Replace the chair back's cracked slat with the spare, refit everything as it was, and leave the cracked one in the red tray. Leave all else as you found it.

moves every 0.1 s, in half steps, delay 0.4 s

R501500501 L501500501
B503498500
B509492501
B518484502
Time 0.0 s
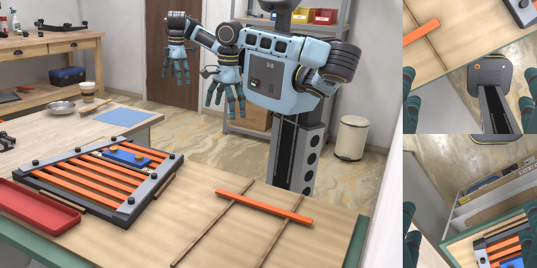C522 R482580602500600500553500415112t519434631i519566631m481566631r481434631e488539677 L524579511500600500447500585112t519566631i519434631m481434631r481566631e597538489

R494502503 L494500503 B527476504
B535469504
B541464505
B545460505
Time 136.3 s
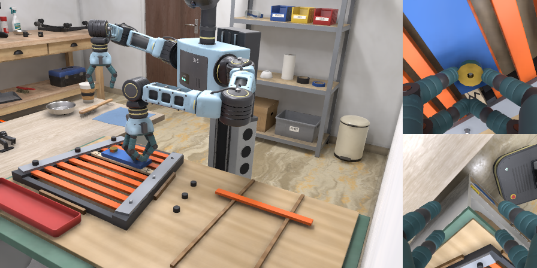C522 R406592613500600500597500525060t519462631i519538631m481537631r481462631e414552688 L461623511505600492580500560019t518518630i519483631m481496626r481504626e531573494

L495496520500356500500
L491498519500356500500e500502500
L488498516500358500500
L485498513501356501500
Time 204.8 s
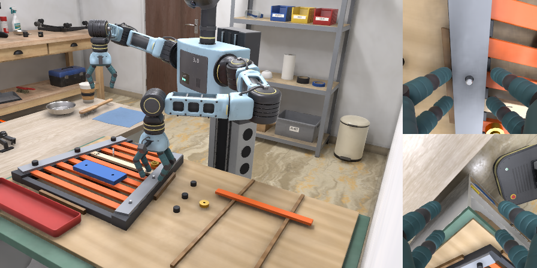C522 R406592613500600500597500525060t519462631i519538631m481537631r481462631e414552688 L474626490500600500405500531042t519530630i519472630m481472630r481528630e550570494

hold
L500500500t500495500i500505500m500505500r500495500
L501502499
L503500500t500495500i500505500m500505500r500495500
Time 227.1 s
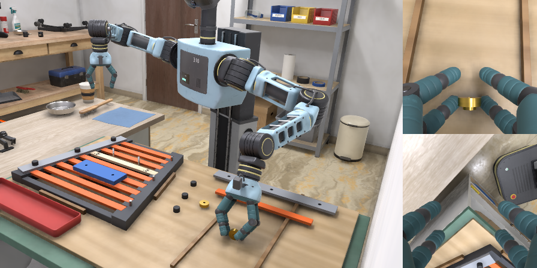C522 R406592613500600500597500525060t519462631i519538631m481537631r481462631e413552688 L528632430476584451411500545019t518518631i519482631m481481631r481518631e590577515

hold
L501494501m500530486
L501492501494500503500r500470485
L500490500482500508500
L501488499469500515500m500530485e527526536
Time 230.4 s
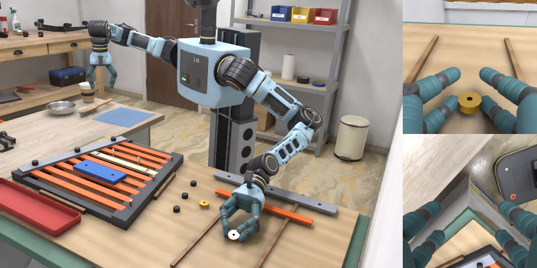C522 R406592613500600500597500525060t519462631i519538631m481537631r481462631e413552688 L529632432459537417411500545019t518518631i519482631m481482631r481518631e596599539

Lt500508500m500524486r500477487
Li500493500m500523486r500478487
Lt500503500m500521488r500479488
Lm500520490r500480490
Lm500518491r500481491
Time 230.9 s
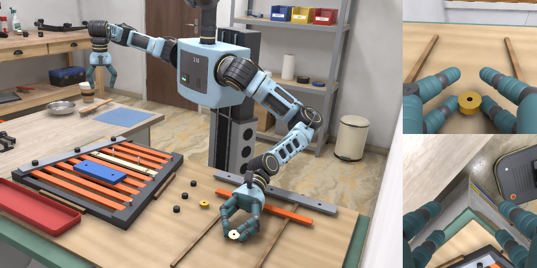C522 R406592613500600500597500525060t519462631i519538631m481537631r481462631e413552688 L529632432459537417411500545022t518519631i519481631m481482631r481518631e596599539

Lm500517492r500482492
Lm500516493r500483492
Lm500515494r500484493
Lm500514495r500485494
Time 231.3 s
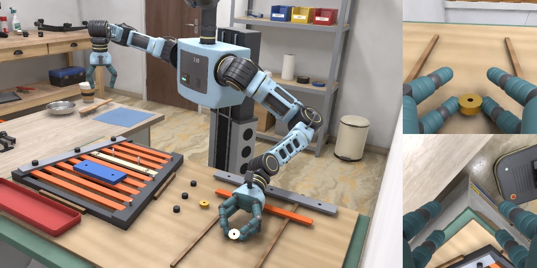C522 R406592613500600500597500525060t519462631i519538631m481537631r481462631e413552688 L529632432459538417411500545035t518526631i519474631m481482629r481519629e596599539

Lm500512496r500486495
Lm500511496r500487496
Lm500510497r500489497
Lm500509498r500490497
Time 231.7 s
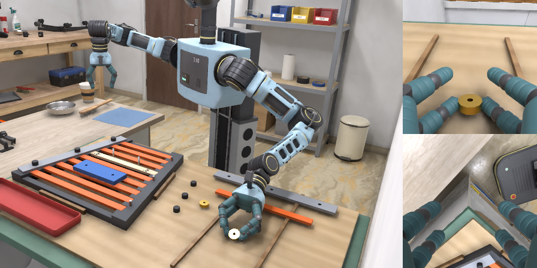C522 R406592613500600500597500525060t519462631i519538631m481537631r481462631e413552688 L529632432459538417411500545035t518526631i519474631m481482629r481519629e596599539

L501498501m500507498r500491498
Lm500506499r500492498
Lm500505499r500493499
Lm500504499r500495499
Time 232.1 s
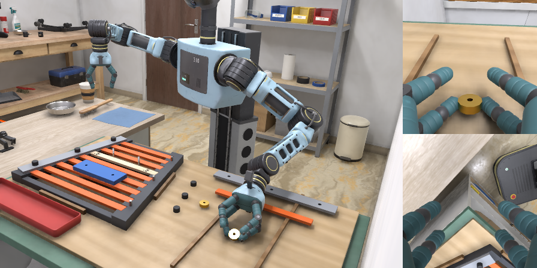C522 R406592613500600500597500525060t519462631i519538631m481537631r481462631e413552688 L529632432459538417411500545035t518526631i519474631m481481629r481519629e596599539

Lm500503499r500496499
Lm500502500r500497500
Lm500501500r500498500
L500496500m500500501r500499500
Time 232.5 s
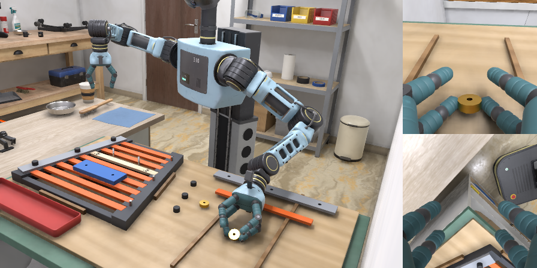C522 R406592613500600500597500525060t519462631i519538631m481537631r481462631e413552688 L529632432459538417411500545035t518526631i519474631m481480630r481519630e596599539

L501490499501500499500m500499500r500501500
L501480499506500497500m500499500
L503468500515500492500m500498500r500502500
L503460500526498486500m500497500r500504500e518418454
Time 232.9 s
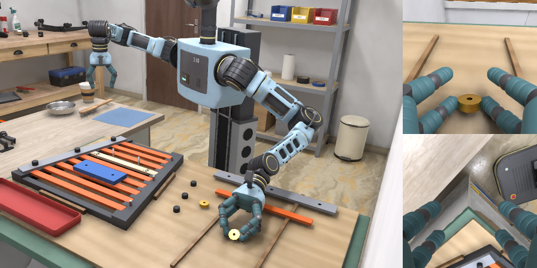C522 R406592613500600500597500525060t519462631i519538631m481537631r481462631e413552688 L529632432459538417411500545035t518526631i519474631m481479630r481520630e596599539

L501460501546498477500m500496501r500505501e509388429
L500462506564500467500e490386414
L498468511581500461500e467406406
L496472519589502458500m500499500
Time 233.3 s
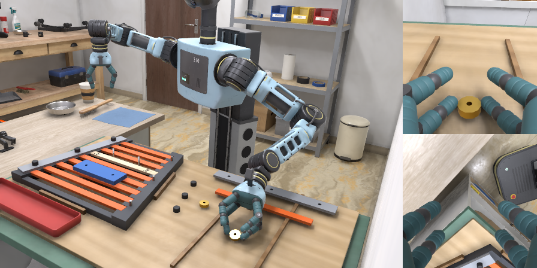C522 R406592613500600500597500525060t519462631i519538631m481537631r481462631e413552688 L529629431459541418411500545036t518526631i519474631m481478630r481521630e598595537

L498474523592502458500
L502478524589502458500
L501480523578502464500
L503486520564500470500
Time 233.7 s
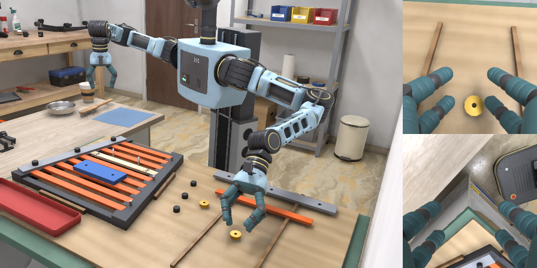C522 R406592613500600500597500525060t519462631i519538631m481537631r481462631e413552688 L531624431470570435410501543036t518526631i519474631m481475631r481525631e598578525

L505488515546500477500
L505492513531500485500
L503496508517500491500
L503498506
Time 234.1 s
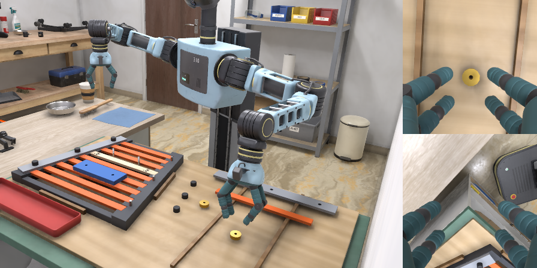C522 R406592613500600500597500525060t519462631i519538631m481537631r481462631e413552688 L531622435489597477411500545036t518526631i519474631m481474631r481526631e584568508

hold
hold
hold
L502488518499506499500t500495500i500505500m500505500r500495500
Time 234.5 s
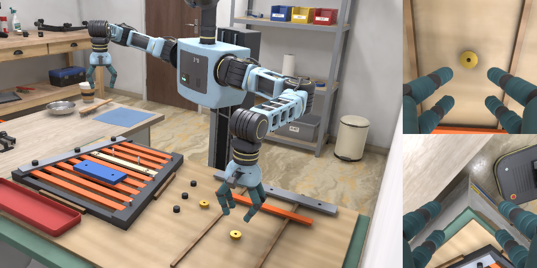C522 R406592613500600500597500525060t519462631i519538631m481537631r481462631e413552688 L532621438499600499411499545036t518526631i519474631m481474631r481526631e575565502

L504480542499516499500
L505478582500528500500t500495500m500505500r500495500
L508482617500540500500i500503499m500504499r500496499
L509490643501548499500t500494498i500509497m500510497r500490497e577534564
L510492652501552499500t500499500i500501500m500501500r500499500e572542570
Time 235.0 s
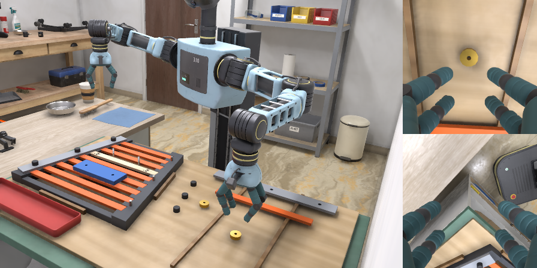C522 R406592613500600500597500525060t519462631i519538631m481537631r481462631e413552688 L532620438500600500411500546034t518525631i519475631m481475631r481525631e575565502

L509494657503554500500e567538574
L509496657503554500500e560532576
L509498660503552500500i500498501e558518579
L509496654503550500500t500501500e548506575
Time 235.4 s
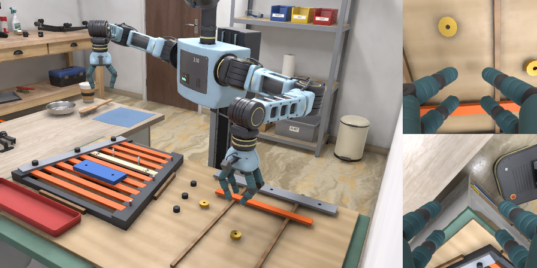C522 R406592613500600500597500525060t519462631i519538631m481537631r481462631e413552688 L533618454500600499421501562023t518519631i519481630m481481630r481519630e586569510

L508496631504544498500r500501500e537500563
L507498600504534498500e528490549
L505500562e516488529
L502500530503510500500
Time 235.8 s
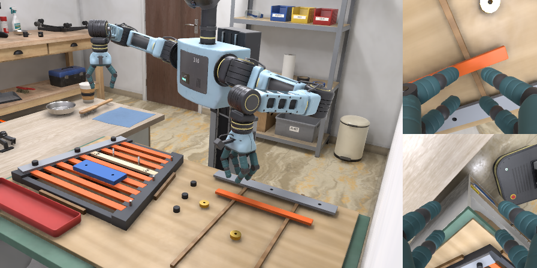C522 R406592613500600500597500525060t519462631i519538631m481537631r481462631e413552688 L534617479500600498443502582023t518519631i519480631m481481631r481519631e597574522

hold
hold
hold
hold
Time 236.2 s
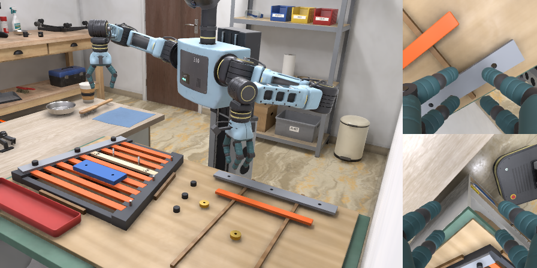C522 R406592613500600500597500525060t519462631i519538631m481537631r481462631e413552688 L536617497501600499462501592024t518520631i519480631m481481631r481520631e602574532

B500501495
B499502485
B499503475
B499505465
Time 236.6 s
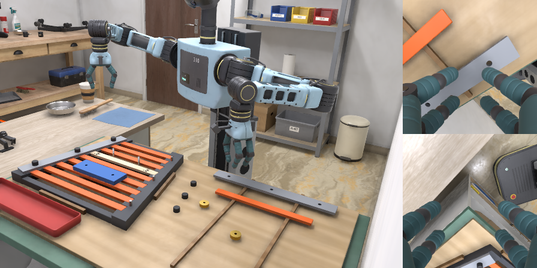C522 R406592613500600500597500525060t519462631i519538631m481537631r481462631e413552688 L535617498501600500463501593024t518520631i519480631m481481631r481520631e603573532

B499506456
L501500501 B498507448
B498508441
B498509434
